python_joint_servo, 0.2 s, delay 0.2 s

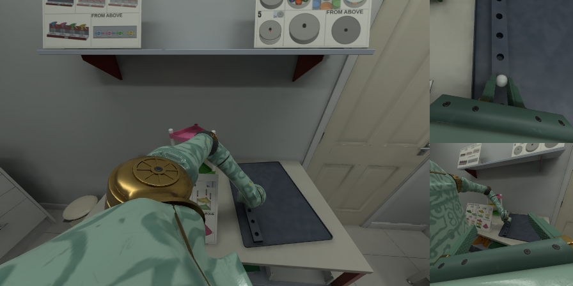R joints 16 53 -5 123 -68 74 -87, 344 -162 443, 1 100 -7, 99 0 17, 110. L joints 69 56 -118 92 53 -71 148, 417 454 40, 28 46 -84, 85 -53 -1, 23. Torso joints 486. Base. Head 66 32. Camera 63 82 696, 35 77 -53, 91 -41 0
right.servo_j([0.271, 0.926, -0.096, 2.143, -1.186, 1.290, -1.522])
right.gripper.move(0.110)
left.servo_j([1.198, 0.976, -2.053, 1.606, 0.924, -1.246, 2.586])
left.gripper.move(0.023)
torso.move(0.486)
base.move(0.000, 0.000, 0.000)
head.move(1.146, 0.558)

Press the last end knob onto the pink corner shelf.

right.servo_j([0.270, 0.926, -0.095, 2.144, -1.186, 1.290, -1.522])
left.servo_j([1.247, 1.034, -2.036, 1.684, 0.968, -1.303, 2.558])
left.gripper.move(0.000)
head.move(1.143, 0.559)
